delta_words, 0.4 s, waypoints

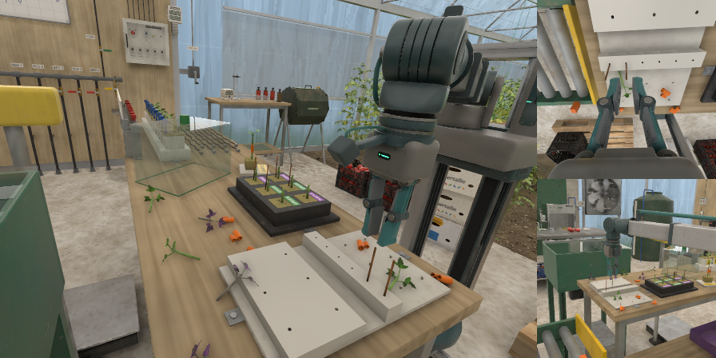R 171 191 338, 0 100 0, -46 0 89, 16. Camera 1174, 2 35 94, 100 -7 0

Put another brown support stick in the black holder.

R down 38 away 1 ccw 1
